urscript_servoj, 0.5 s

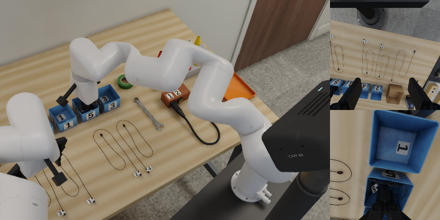R joints 48 43 -35 81 26 64 -81, 642 -81 56, 0 0 -100, 100 0 0, 0. L joints 69 -30 -43 126 -20 78 -146, 421 232 230, 0 0 -100, 0 100 0, 89. Camera -112 459 1193, 38 -50 -78, -71 -70 11
servoj([0.8348, 0.7528, -0.6067, 1.4140, 0.4473, 1.1155, -1.4162]) # right
rq_move(255) # right
servoj([1.2000, -0.5199, -0.7576, 2.1968, -0.3573, 1.3533, -2.5494]) # left
rq_move(0) # left

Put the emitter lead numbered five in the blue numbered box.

servoj([0.8497, 0.7811, -0.6213, 1.4252, 0.4794, 1.0898, -1.2939]) # right
rq_move(243) # right
